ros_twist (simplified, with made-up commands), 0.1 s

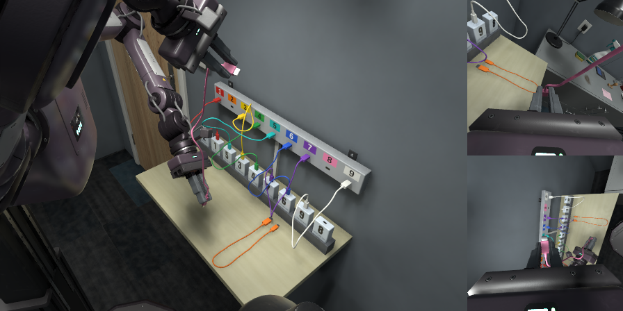R 401 -1 549, 60 28 -75, -59 -49 -65, 15. L 347 48 173, 26 -76 -60, -70 -57 42, 11. Base. Camera 300 -542 796, 16 76 -63, 98 -21 0

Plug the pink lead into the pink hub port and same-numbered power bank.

right_twist: {linear: {x: 0.014, y: -0.032, z: -0.004}, angular: {x: 0.00, y: 0.00, z: 0.00}}
right_gripper: {position: 0.000}
left_twist: {linear: {x: 0.010, y: -0.024, z: -0.003}, angular: {x: 0.00, y: 0.00, z: 0.00}}
left_gripper: {position: 0.000}
cmd_vel: {linear: {x: 0.000, y: 0.000}, angular: {z: 0.00}}
